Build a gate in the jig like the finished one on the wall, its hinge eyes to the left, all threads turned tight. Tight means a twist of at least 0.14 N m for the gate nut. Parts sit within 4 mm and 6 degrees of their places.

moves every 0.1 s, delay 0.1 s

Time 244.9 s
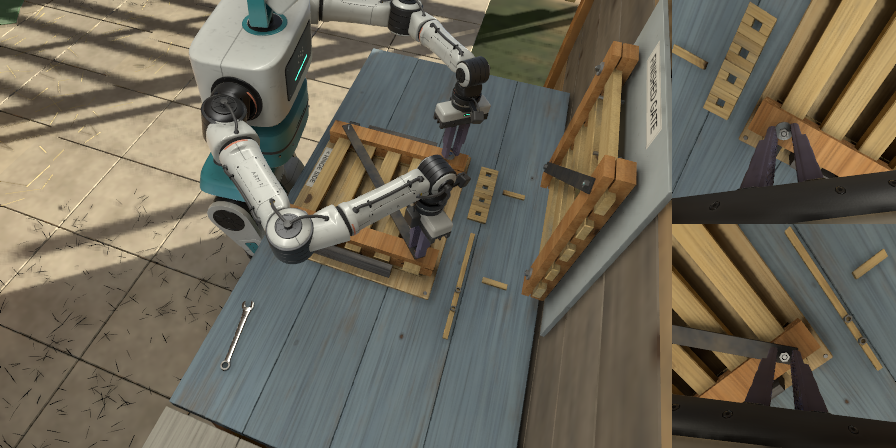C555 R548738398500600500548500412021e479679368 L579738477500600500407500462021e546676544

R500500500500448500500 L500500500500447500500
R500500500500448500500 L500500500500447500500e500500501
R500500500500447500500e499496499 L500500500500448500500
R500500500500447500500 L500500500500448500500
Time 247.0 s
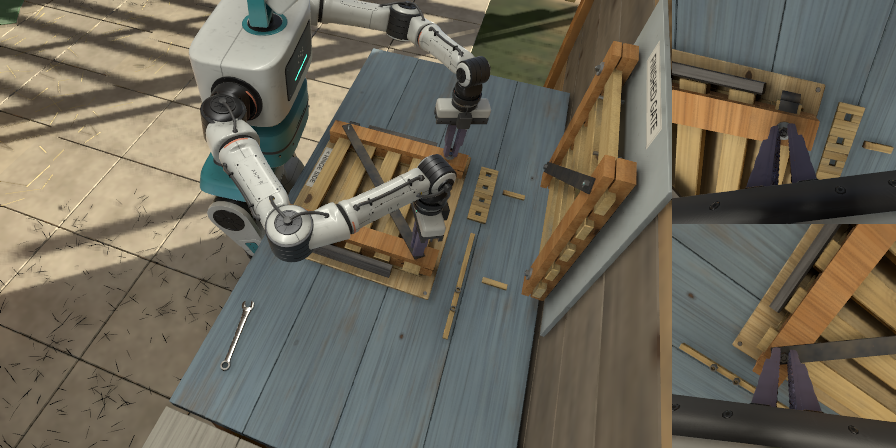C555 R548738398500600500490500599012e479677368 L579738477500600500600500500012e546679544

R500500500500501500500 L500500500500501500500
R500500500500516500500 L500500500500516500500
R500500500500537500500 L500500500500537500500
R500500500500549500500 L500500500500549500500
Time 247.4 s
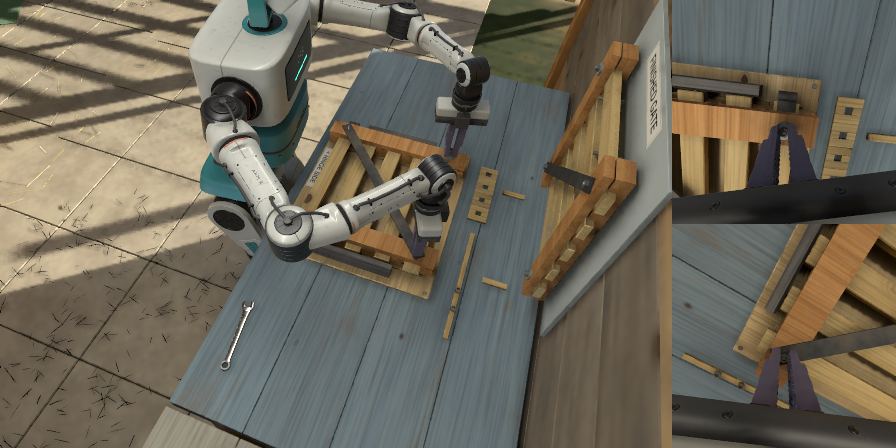C555 R548738398500600500508500600012e479677368 L579738477500600500598500481012e546679544

R500500500500552500500e500499500 L501500500500552500500e500495502
R500500500500553500500 L501500500500553500500
R500500500500553500500 L500500500500553500500
R500500500500552500500 L500500500500552499500
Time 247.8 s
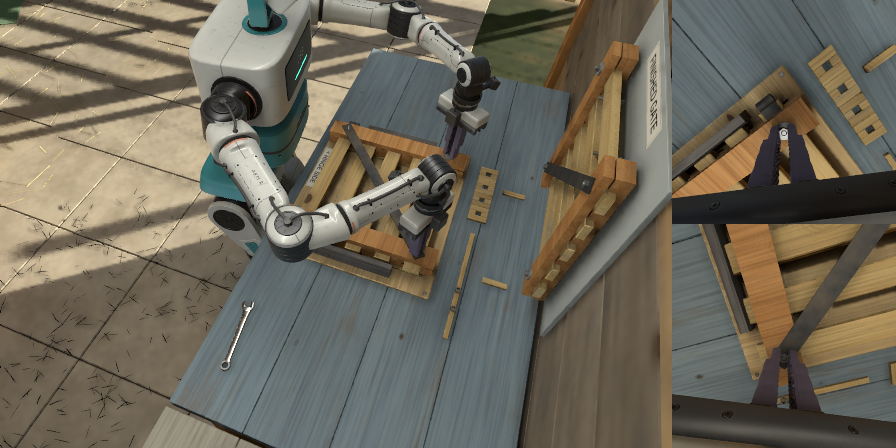C555 R548738398500600500577500564012e479678368 L579738477499600500555500416012e546678544

R500500500500552500500 L500500500500552499500
R500500500500552500500e501499500 L500500500500552500500e500495501
R499500500500553501500 L501500499500552500500
R499500499500553501500 L501500499499553500500
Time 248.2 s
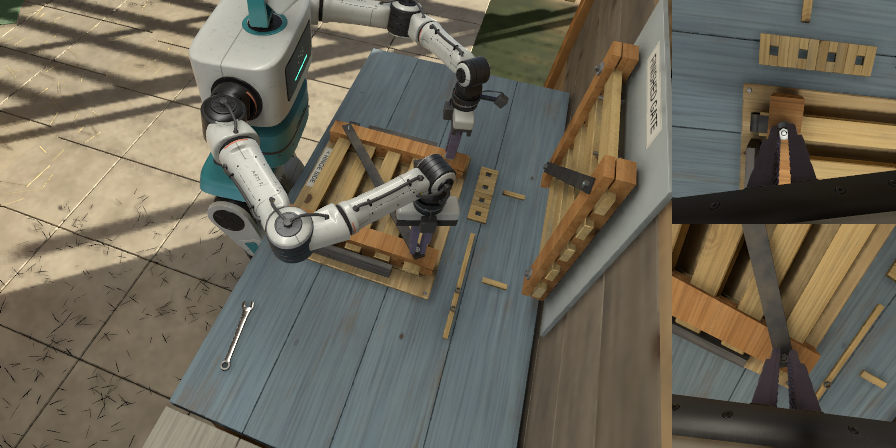C555 R548738398501600500599499489012e479678368 L579738477500600500478500402012e546677544

R499500499500552500500 L500500500499553500500
R499500500500552500500 L500501500500552499500e500497502
R499500500501553501500 L500501499500552499500
R499500500501553501500e502500501 L500500499500553500500
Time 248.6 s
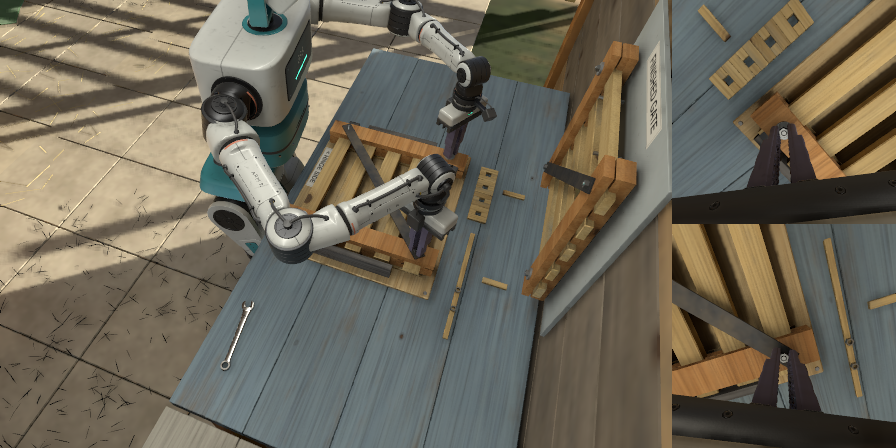C555 R548738398501600500561499421012e479679368 L579738477500600500415500448012e546676544

R499500500500552501500 L500500499499553500500
R499500500500552501500 L500501500499552499500
R499500500501552500500 L500501500499552499500e501497502
R499500500501552500500 L500500499500553500500
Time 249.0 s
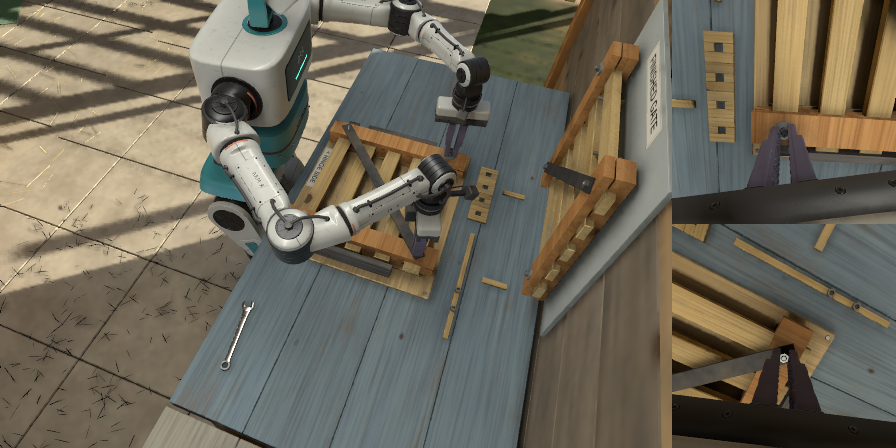C555 R548738398500600499485499401012e479680368 L579738477500600500403500526012e546676544

R499500500501553501500e502500501 L500500499500553500500
R499500501501553501500 L500501499499552500500
R499500501500552500500 L500501500499552500500
R499500501500552500500 L500501500499552500500e500498503
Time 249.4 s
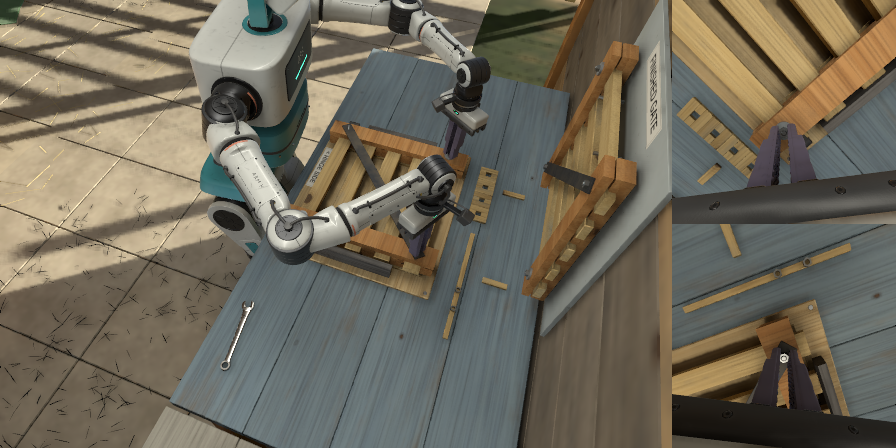C555 R548738398501600499418500443012e479681368 L579738477500600500452500588012e546675544

R500500501501552500500 L500501500499552500500
R500500501501552500500 L500501500500553500500
R500500501501552500500e501499500 L500501500500552500500
R500500501501537500500 L500501500500536500500
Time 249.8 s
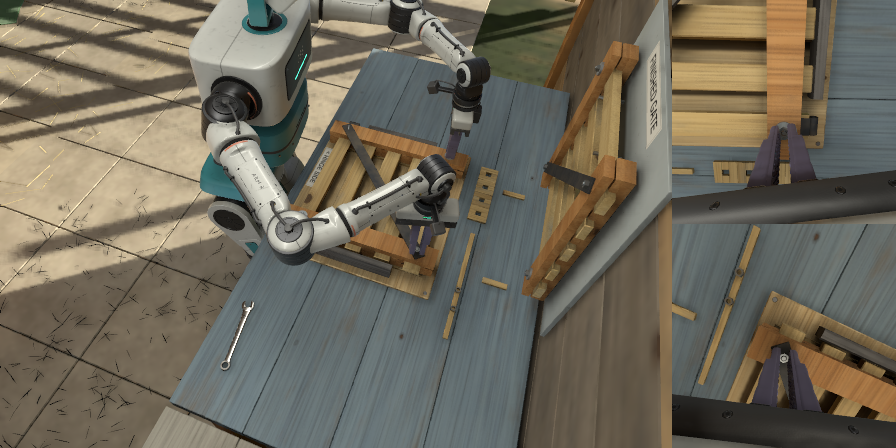C555 R548738398500600499402500519012e479682369 L579738477500600500530500595012e546674544

R500500500501515500500 L500500500499515500500
hold
R500500501500500500500 L500501500500500500500
hold
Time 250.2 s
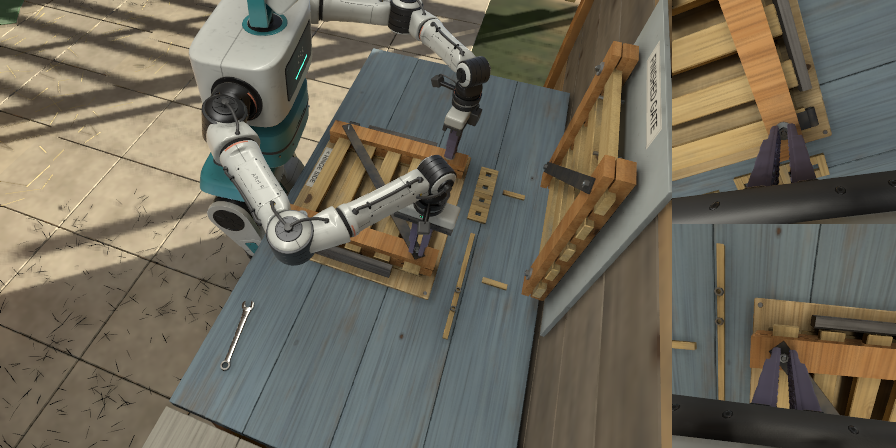C555 R548738398500600500409500541012e479681368 L579738477500600500551500586012e546675544

hold
R500500500501500500510 L500500500500500500510
R500500500501500500509 L500500500500500500509
hold
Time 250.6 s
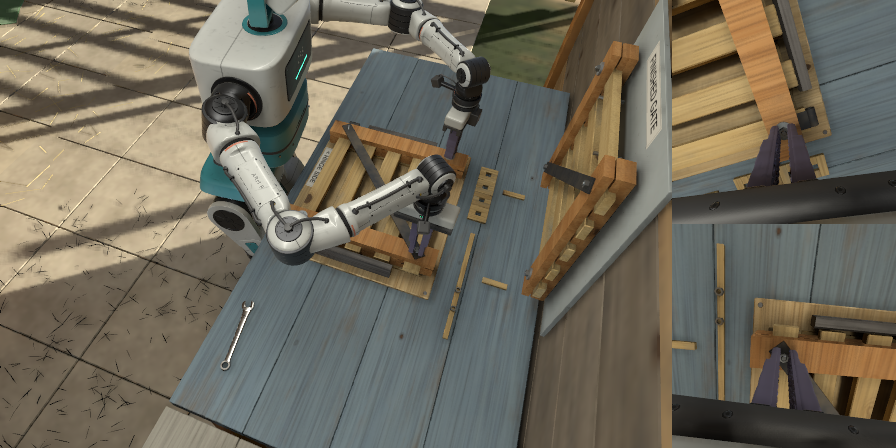C555 R548738398500600500409500541012e479681368 L579738477500600500551500586012e546674544

hold
R500500500
hold
R500500500500499500500 L500500500500499500500
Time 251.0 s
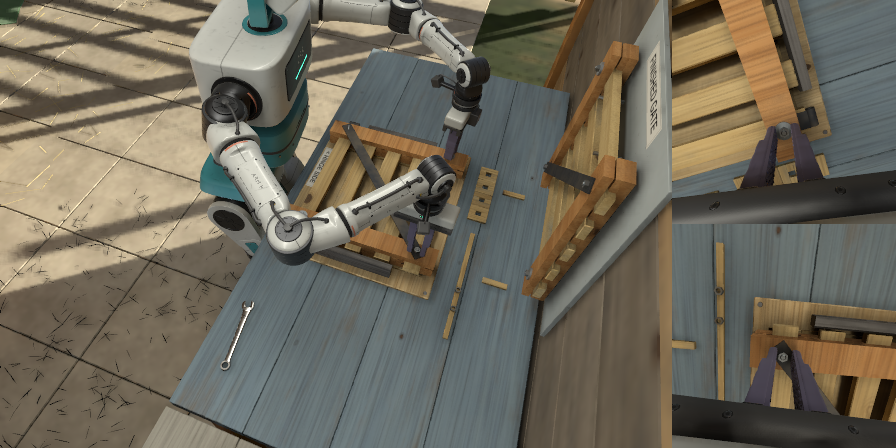C555 R548739398500600500409500541021e479682368 L579738477500600500551500586021e546674544

R500500500499484500500 L500500500500484500500e500496501
R500500500499463500500 L500500500500462500500
R500500500500451500500 L500500500500451500500
R500500500500448501500 L500500500500448500500
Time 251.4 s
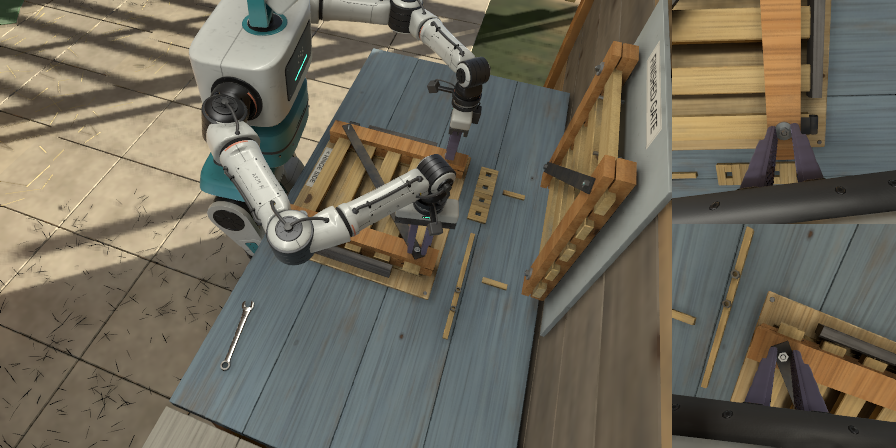C555 R548738398500600500400500505021e479681368 L579738477500600500515500599021e546674544

R500500500500447501500 L500500500500448500500
R500500500500447500500 L500500500500448500500e500501500
R500500500500448500500 L500500500500447500500
R500500500500448500500 L500500500500447500500e500498501
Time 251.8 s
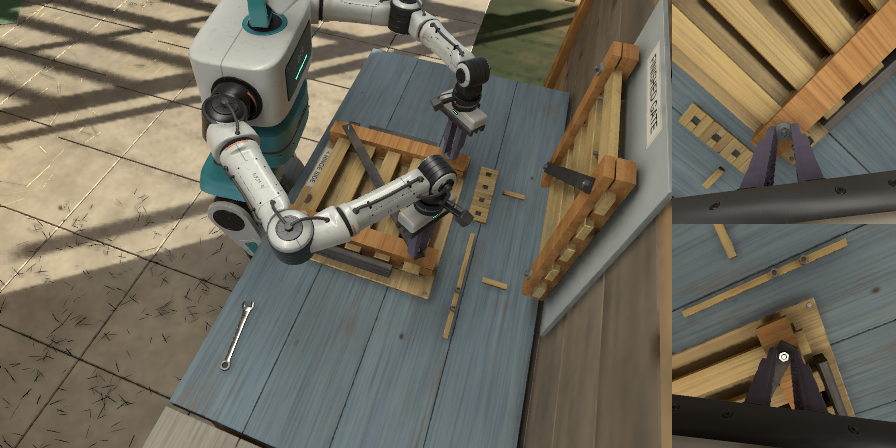C555 R548738398500600500427500431021e479681368 L579738477500600500440500580021e546675544

R500500500500448500500e500494499 L500501500500448501500
R500500499500448500500 L501500500500448501500
R500500500500447500500 L500500500500447500500
R500501500499447500500 L499500500500447500500
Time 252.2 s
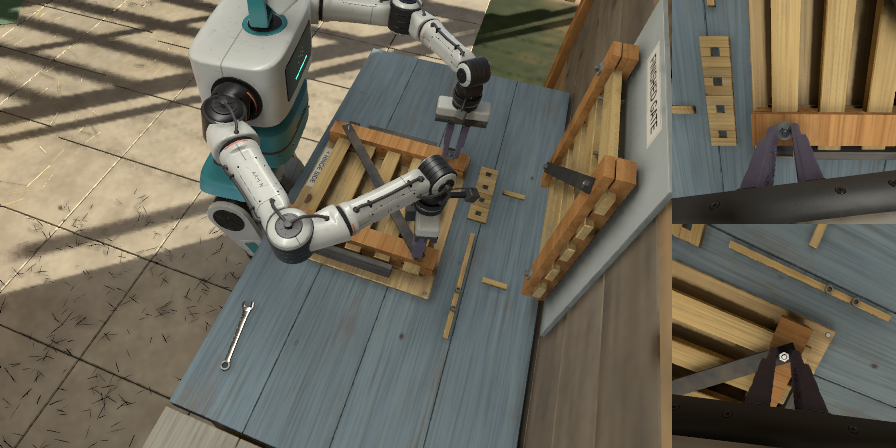C555 R548738398500600500499500400021e479679368 L579738477500600500401500511021e546675544

R500500500499448500500 L500500500500448500500
R500500500500448500500 L501500500500448500500e500501499
R500500500500448500500 L500500500500448501500
R500500500500448500500 L499500500500448501500
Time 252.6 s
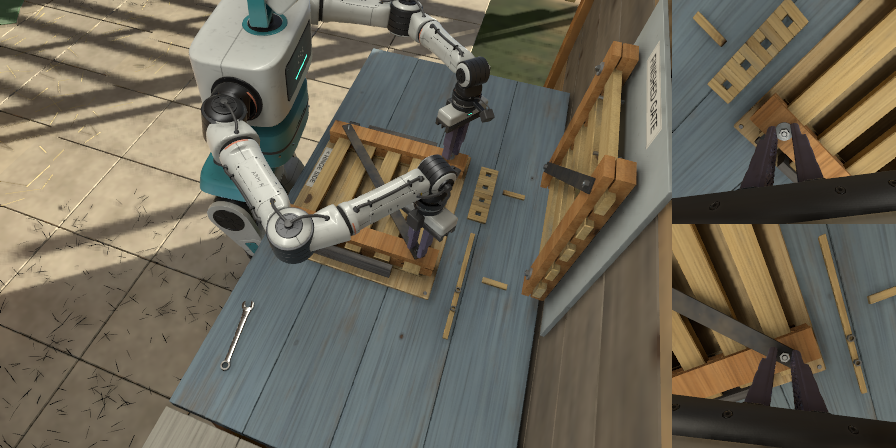C555 R548739398500600500571500430021e479679368 L579738477500600500423500436021e546676544

R500500500500447500500e500496499 L499500500500447500500e500500499
R500500500500447500500 L500500500500447500500
R500499500500448500500 L501500500500448500500
R500500500500448500500 L500501500500448501500
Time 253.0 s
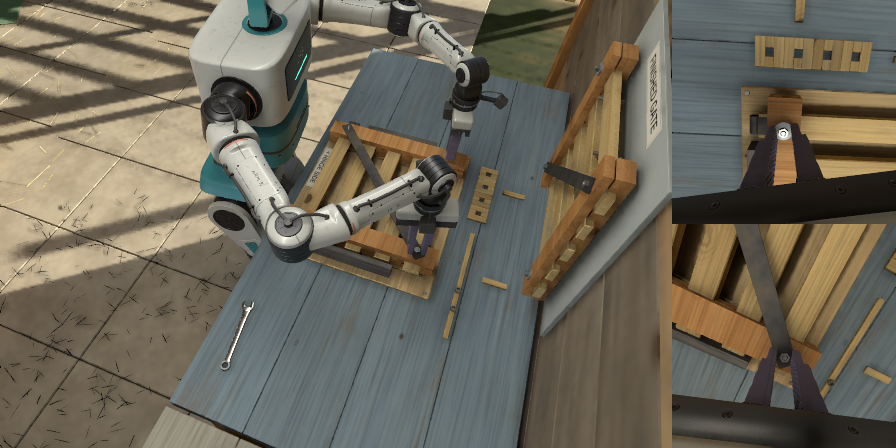C555 R548739398500600500600500503021e479678368 L579738477500600500493500400021e546677544

R500500500500447500500 L500500500500448501500e500500499
R500500500500447500500 L500500500500448500500
R500500500500448500500e501496500 L500499500500447500500
R500500500500448500500 L500500500500447500500
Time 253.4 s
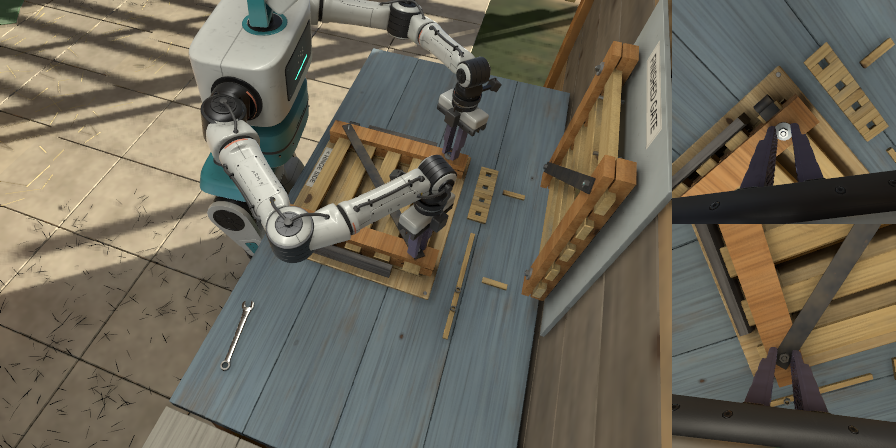C555 R548739398500600500567500575021e479678368 L579738477500600500567500425021e546678544

R500500500500448500500 L500500500500448500500
R500500500500448500500 L499500500500449500500e500501500
R500500500500463500500 L500500500500464500500
R501500500500485499500 L501500500500485500500
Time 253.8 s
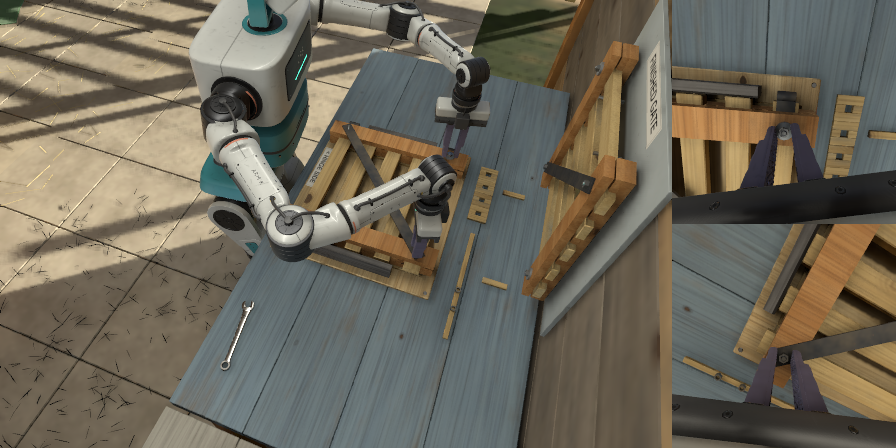C555 R548739398500600500496500600021e479677368 L579738477500600500600500493021e546679544

R500500500
L500500500500500500500
R500500500500501501479 L500500500500500500479
L500500500
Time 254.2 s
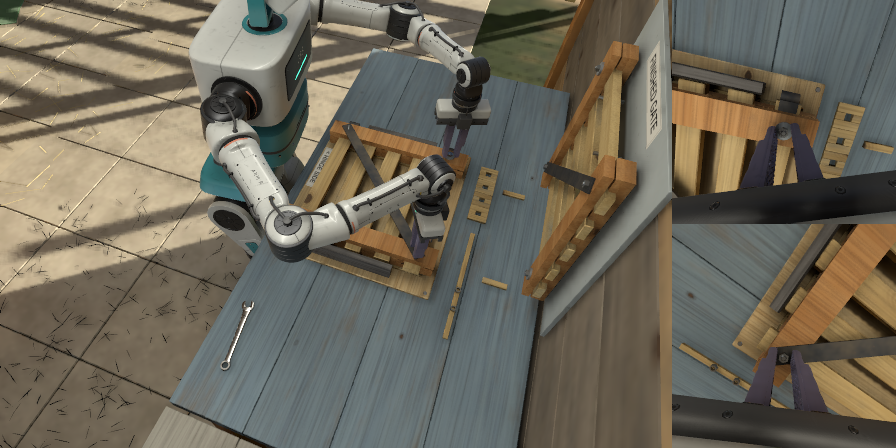C555 R548739398500600500490500599021e479677368 L579738477500600500600500500021e545679544

R500500500500500500500
hold
hold
hold
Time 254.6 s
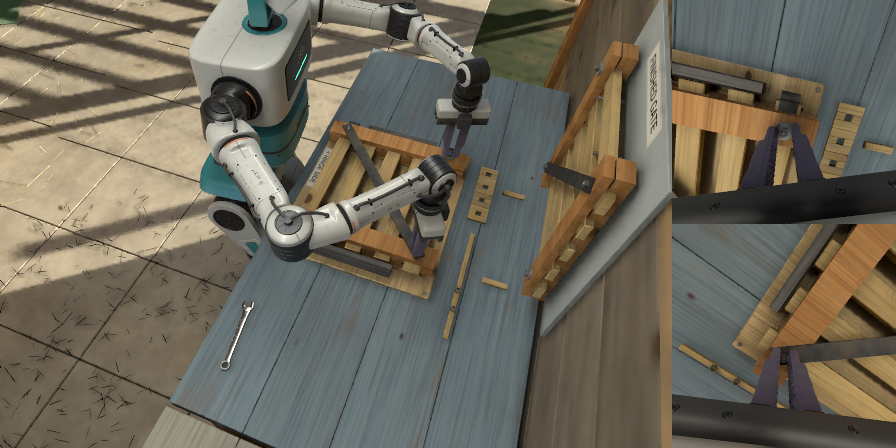C555 R548739398500600500490500599012e479677368 L579738477500600500600500500021e545679544

hold
hold
hold
hold
L500500500500501500500
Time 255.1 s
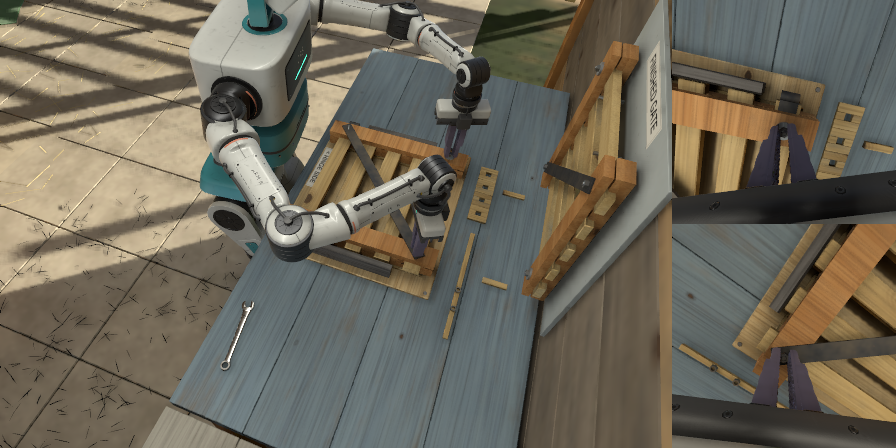C555 R548739398500600500490500600012e479677368 L579738477500600500600500500012e545679544

R500500500500516500500 L500500500500516500500
R500500500500538500500 L500500500500537500500
R500500500500549500500e500500500 L500500500500549500500
R500500500500552500500 L500500500500552500500
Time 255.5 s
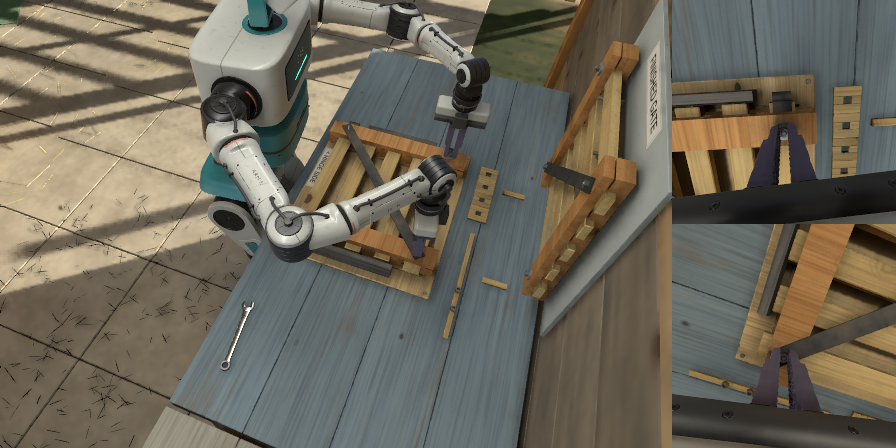C555 R548739398500600500518500598012e479678368 L579738477500600500596500472012e545679544

R500500500500553500500 L500500500500553500500
R500500500500552500500 L500500500500552500500e501494500
R500500500500552500500e500500500 L500500500500552500500
R500500500500552500500 L500500500500553500500
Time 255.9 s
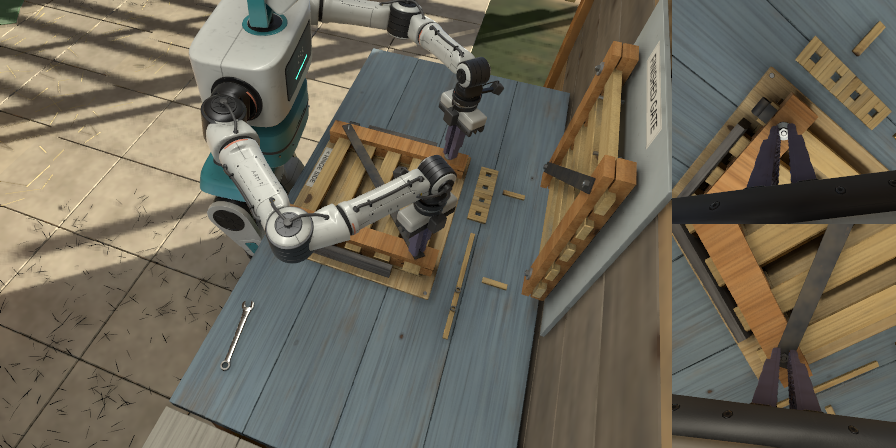C555 R548739398500600500588500547012e479678368 L579738477500600500538500407012e546678544

R500500500500552500500 L500500500500553499500
R500500500500553501500 L500500500500552499500
R499500500500553501500e500500500 L501500500500552500500
R499500500500552500500 L501500500500552500500
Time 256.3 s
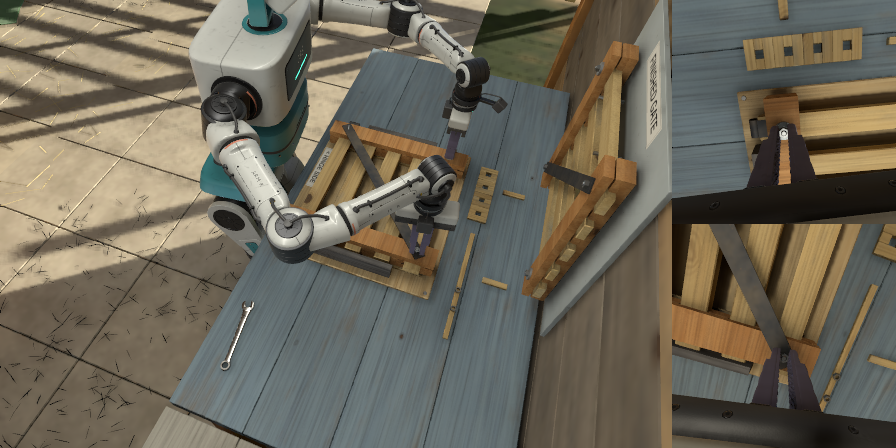C555 R548739398500600500595500469012e479679368 L579738477500600500459500409012e546677544

R499500499500552500500 L500500500500552499500
R499500500500553501500 L500500500499553499500e501496502
R499500500500553501500e502499501 L501500500499553500500
R499500500500552501500 L501500499500552499500
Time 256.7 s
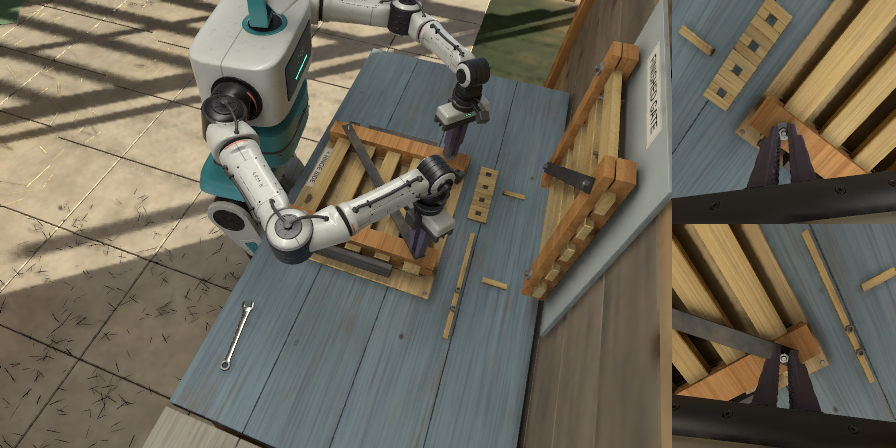C555 R548739398501600499543499410012e479680368 L579738477499600500406499467012e546676544

R499500500501552501500 L500500499500552499500
R499500500501552501500 L500500499499553499500
R499500500501552500500 L500500499499553500500
R499500501500553500500e500500500 L500500499499552500500e500496501
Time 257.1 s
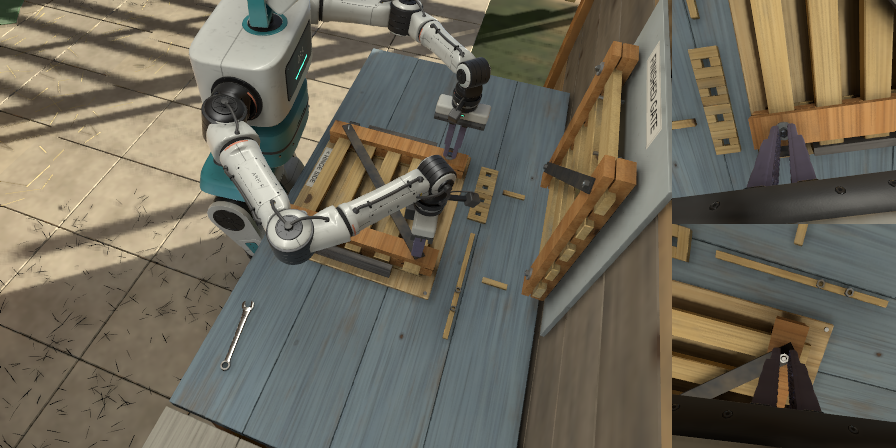C555 R548739398500600500466500406012e479680368 L579739477500600500411500545012e546676544

R499500501501553501500 L500500499499552499500
R499500501501552501500 L500500499499553500500
R499500501501552500500 L500500500499553500500
R499500501501552500500e500501500 L500500500499552500500
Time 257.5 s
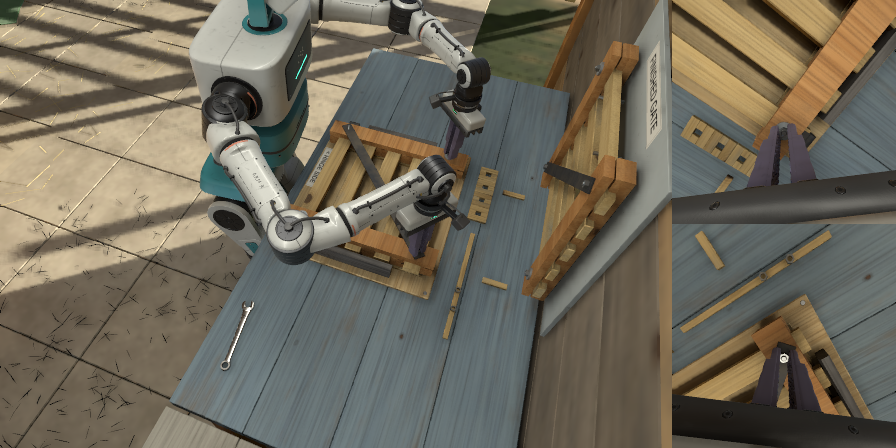C555 R548739398500600499413500451012e479681368 L579739477500600500461499592012e546675544

R500500501501553500500 L500500499499552500500
R500500501501552500500 L500500499500552500500e500495500
R500500501501536500500 L499500499500537500500
R500500501501515500500e500498500 L499500500499515500500
